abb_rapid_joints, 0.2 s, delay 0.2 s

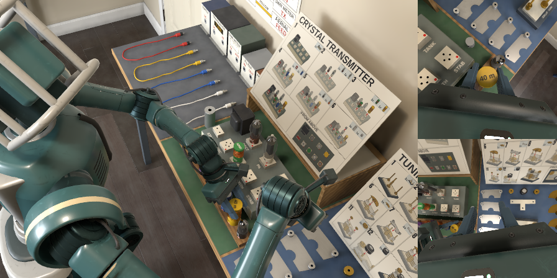R joints 50 53 -18 108 -115 99 15, 519 -329 272, 53 15 -83, 26 -97 0, 48. L joints 57 1 -72 92 -136 75 20, 437 -169 93, 28 -47 -83, -86 -50 -1, 38. Torso joints 365. Base. Camera 118 -671 1080, 27 59 -76, 91 -42 0
T_ROB_R: MoveAbsJ [50.2,53.0,-18.2,108.1,-115.4,99.2,14.9], vmax, fine, tool0;
T_ROB_R: g_MoveTo 48.1;
T_ROB_L: MoveAbsJ [57.2,0.8,-71.6,91.6,-135.9,74.6,20.4], vmax, fine, tool0;
T_ROB_L: g_MoveTo 37.5;
Set_torso [365.0];
Set_base [0.0,0.0,0.0];

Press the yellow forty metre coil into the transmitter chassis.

T_ROB_L: MoveAbsJ [60.7,-0.1,-69.1,93.2,-132.9,78.8,21.3], vmax, fine, tool0;
T_ROB_L: g_MoveTo 0.0;
Set_base [-0.1,0.2,0.0];
